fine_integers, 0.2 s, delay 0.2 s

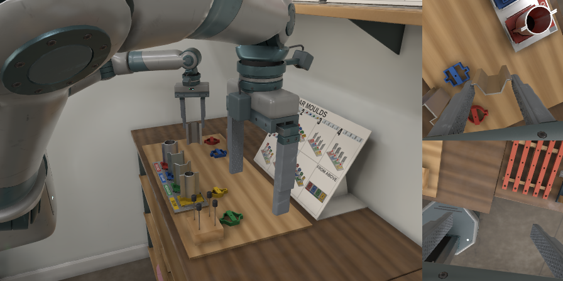R 454 -361 341, 0 0 -100, 0 -100 0, 128. L 645 403 149, 1 0 -100, -90 43 0, 61. Base. Camera 187 -776 638, 38 83 -41, 91 -42 -2
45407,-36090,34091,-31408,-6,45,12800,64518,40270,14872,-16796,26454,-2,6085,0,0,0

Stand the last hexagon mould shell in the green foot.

45449,-36094,34174,-31406,-2,5,12800,59205,32223,19789,-18682,25255,54,5183,8,-22,0
